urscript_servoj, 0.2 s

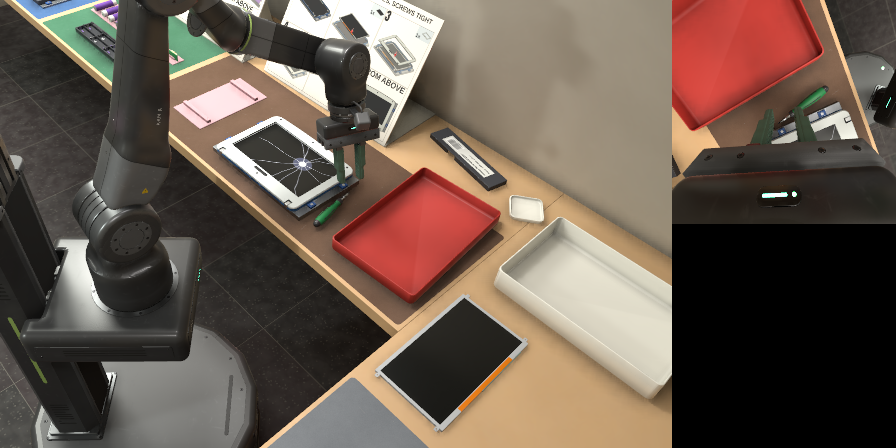R joints -35 26 95 -17 64 113, 478 144 91, 10 -25 -96, -94 -35 -1, 29. Torso joints 348. Base. Camera 370 -765 900, 7 69 -72, 100 -4 5
servoj([-0.6100, 0.4547, 1.6531, -0.3025, 1.1133, 1.9665])
rq_move(188)
set_torso([0.348])
set_base([0.000, 0.000, 0.0000])

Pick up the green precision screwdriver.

servoj([-0.5478, 0.4338, 1.6672, -0.1712, 1.1311, 2.1795])
set_base([0.000, 0.000, 0.0001])
